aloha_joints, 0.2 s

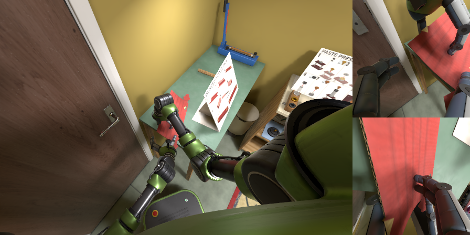R joints -12 14 89 15 -90 132, 538 -133 861, -17 -30 -94, -45 -82 35, 14, tips 0 -18 145, 12 13 147, -12 13 147. L joints -54 -11 97 -39 -34 132, 470 -52 874, 92 19 -34, 6 -93 -35, 120, tips 0 104 126, 12 -33 147, -12 -33 147. Torso joints 668. Base. Head -20 57. Camera 98 -24 1660, 51 -19 -84, -34 -94 0
[-0.951, -0.187, 1.694, -0.674, -0.585, 2.305, 0.95, 0.000, 0.104, 0.126, 0.012, -0.033, 0.147, -0.012, -0.033, 0.147, -0.208, 0.251, 1.545, 0.259, -1.568, 2.307, 0.11, 0.000, -0.018, 0.145, 0.012, 0.013, 0.147, -0.012, 0.013, 0.147, 0.668, 0.000, 0.000, 0.000, -0.351, 0.999]

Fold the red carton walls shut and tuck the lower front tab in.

[-0.951, -0.187, 1.693, -0.674, -0.585, 2.305, 0.95, 0.000, 0.105, 0.127, 0.012, -0.033, 0.147, -0.012, -0.032, 0.147, -0.212, 0.251, 1.547, 0.261, -1.566, 2.310, 0.10, 0.000, -0.017, 0.145, 0.012, 0.010, 0.146, -0.012, 0.013, 0.146, 0.668, 0.000, 0.000, 0.000, -0.352, 0.999]
